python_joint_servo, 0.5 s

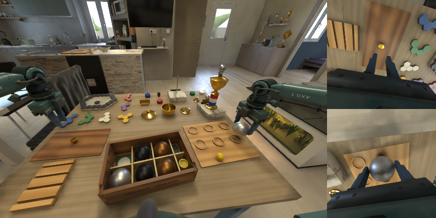R joints 112 66 -122 84 -80 80 -82, 476 -447 98, -1 0 -100, -99 -12 1, 72. L joints 100 52 -99 66 -84 92 -77, 551 407 153, 0 1 -100, 100 -2 0, 26. Torso joints 321. Base. Camera 117 -10 487, 82 -9 -57, -11 -99 0
right.servo_j([1.947, 1.146, -2.122, 1.471, -1.398, 1.392, -1.425])
right.gripper.move(0.072)
left.servo_j([1.750, 0.901, -1.730, 1.154, -1.470, 1.604, -1.341])
left.gripper.move(0.026)
torso.move(0.321)
base.move(0.000, 0.000, 0.000)

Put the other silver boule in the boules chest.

right.servo_j([2.107, 1.072, -2.066, 1.647, -1.326, 1.548, -1.078])
right.gripper.move(0.062)
left.servo_j([1.750, 0.902, -1.730, 1.155, -1.470, 1.604, -1.341])
